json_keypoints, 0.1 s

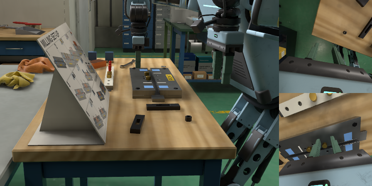R 403 -160 77, 0 0 -100, -21 -98 0, 33. L 300 405 163, 0 0 -100, 0 -100 0, 44. Base. Camera 688 1178 375, -20 -93 -30, -98 21 2
{"right": {"points": [402.9, -159.6, 197.5, 408.5, -133.5, 77.5, 397.1, -185.6, 77.5]}, "left": {"points": [300.5, 404.3, 283.0, 300.5, 372.5, 162.9, 300.5, 436.8, 163.1]}, "base": [0.0, 0.0, 0.000]}

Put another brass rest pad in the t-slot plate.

{"right": {"points": [448.6, -187.3, 198.5, 456.0, -161.6, 78.5, 441.0, -212.8, 78.5]}, "left": {"points": [301.1, 403.7, 282.7, 301.0, 371.9, 162.7, 301.0, 436.2, 162.8]}}
